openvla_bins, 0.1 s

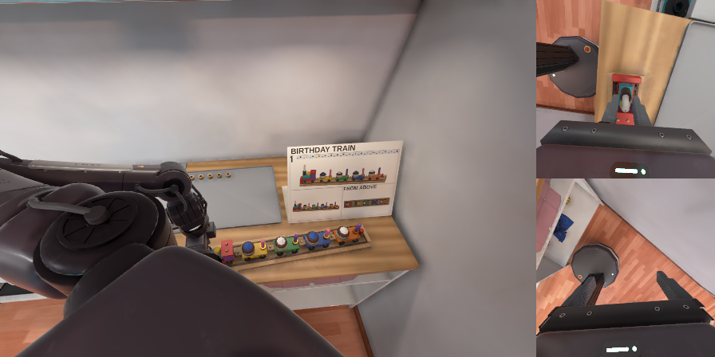R 410 423 223, 0 67 74, 74 50 -45, 110. L -189 209 626, 0 67 74, -17 -73 66, 24. Base. Head 42 48. Camera 721, 0 -67 -74

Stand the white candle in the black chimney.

128 128 128 128 128 128 255 128 125 125 128 128 128 56 128 128 128 128 128
